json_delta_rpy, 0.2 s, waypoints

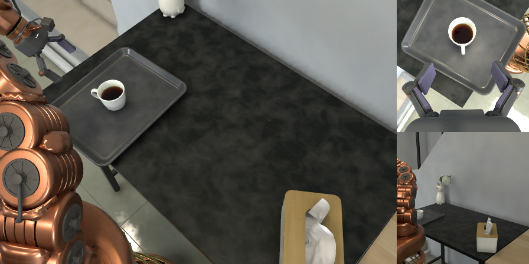R 383 462 162, 32 -47 -82, -82 -57 0, 96. Camera 150 -307 929, 35 40 -85, 69 -72 -5

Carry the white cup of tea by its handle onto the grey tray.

{"done": true}
